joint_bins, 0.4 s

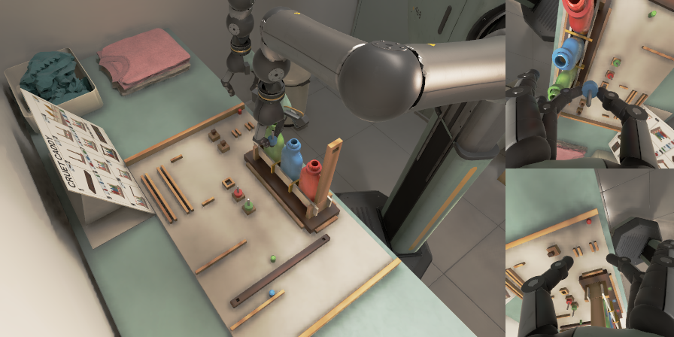R joints 97 32 -118 93 -64 4 -45, 550 -195 155, 1 1 -100, -96 -28 -1, 51, tips 0 -35 145, 23 100 132, 0 34 147, -23 102 129. L joints 107 26 -112 107 -70 12 36, 488 103 251, -3 -3 -100, 70 71 -5, 17, tips 0 19 144, 23 -80 144, 0 -16 146, -23 -78 145. Torso joints 843. Base. Camera 569 719 949, -3 -60 -80, -100 7 -1

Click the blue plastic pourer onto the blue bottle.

128 128 128 128 128 128 128 104 128 128 128 128 128 128 128 128 128 128 128 128 135 132 127 168 136 119 208 6 128 128 128 128 128 128 128 128 128 128 128 128 128 128 128 128
